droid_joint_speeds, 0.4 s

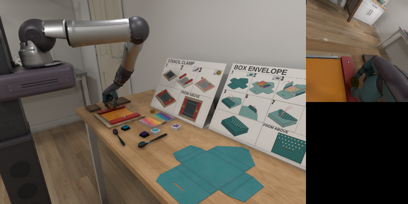R joints 22 91 58 95 -49 51 -94, 368 215 38, 0 0 -100, -79 62 0, 9, tips 12 30 123, 15 64 124, 7 44 68, -9 40 61, -21 39 55. Torso joints 821. Base. Camera -23 -863 419, 50 80 -32, 83 -55 -8

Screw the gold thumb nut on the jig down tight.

[0.18, -0.20, -0.25, 0.39, -0.02, -0.94, 0.87, 1.00, 0.000, 0.000, 0.000, 0.000, 0.000, 0.000, 0.000, 0.000, -0.006, -0.001, 0.001, -0.006, -0.001, 0.003, -0.006, 0.000, 0.000, 0.000, 0.000]
